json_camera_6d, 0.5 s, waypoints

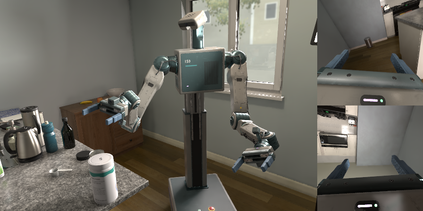R -233 42 883, -52 31 -80, 85 28 -44, 110. L 335 234 872, -66 38 -65, -61 24 76, 110. Camera 617, -6 -96 -28
{"right": {"position": [-0.233, 0.042, 0.883], "rotation": [-0.083, 0.908, 0.412, 0.852, 0.279, -0.444], "gripper": 0.110}, "left": {"position": [0.335, 0.234, 0.872], "rotation": [-0.442, -0.894, -0.071, -0.608, 0.241, 0.756], "gripper": 0.110}}

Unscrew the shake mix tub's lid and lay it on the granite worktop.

{"right": {"position": [-0.231, 0.067, 0.885], "rotation": [0.291, 0.777, 0.557, 0.829, 0.085, -0.553], "gripper": 0.110}, "left": {"position": [0.335, 0.234, 0.872], "rotation": [-0.442, -0.894, -0.070, -0.608, 0.241, 0.757], "gripper": 0.110}}
